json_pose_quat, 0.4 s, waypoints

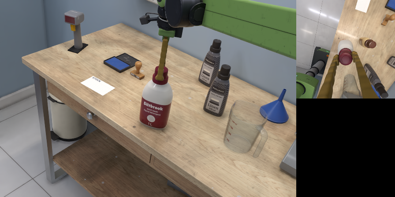R 700 -347 225, 0 0 -100, 53 -85 0, 42. Camera 209 386 762, 47 -65 -59, -76 -64 11
{"arm": {"position": [0.700, -0.347, 0.225], "rotation": [0.000, -0.962, -0.273, 0.001], "gripper": 0.042}}

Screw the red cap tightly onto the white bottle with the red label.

{"arm": {"position": [0.701, -0.347, 0.219], "rotation": [0.000, -0.962, -0.273, 0.002], "gripper": 0.033}}
